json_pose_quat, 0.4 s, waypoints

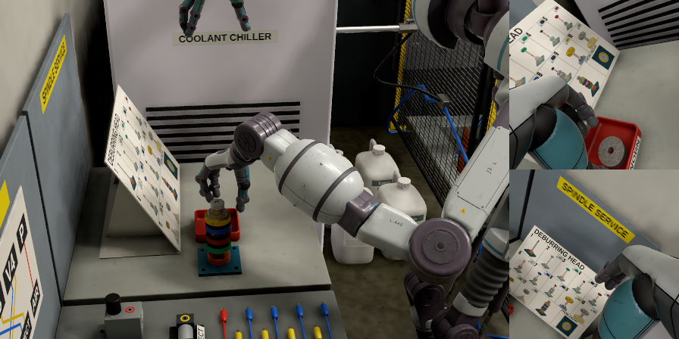R 652 -240 455, 0 0 -100, 100 0 0, 119, tips 21 -14 152, 30 130 154, 6 130 155. L 683 -4 107, 0 0 -100, -60 80 -1, 63, tips 21 -16 153, 30 -100 155, 5 -100 155. Camera 960 1407 1033, -21 -84 -51, -97 24 0
{"right": {"position": [0.652, -0.240, 0.455], "rotation": [0.001, 0.707, 0.708, 0.001], "gripper": 0.119, "thumb": [0.021, -0.014, 0.152], "index": [0.030, 0.130, 0.154], "middle": [0.006, 0.130, 0.155]}, "left": {"position": [0.683, -0.004, 0.107], "rotation": [0.000, -0.314, 0.949, -0.003], "gripper": 0.063, "thumb": [0.021, -0.016, 0.153], "index": [0.030, -0.100, 0.155], "middle": [0.005, -0.100, 0.155]}}

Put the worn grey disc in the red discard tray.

{"right": {"position": [0.651, -0.240, 0.455], "rotation": [0.001, 0.707, 0.708, 0.000]}, "left": {"position": [0.651, 0.040, 0.145], "rotation": [-0.002, -0.314, 0.950, -0.002], "thumb": [0.021, -0.017, 0.153]}}
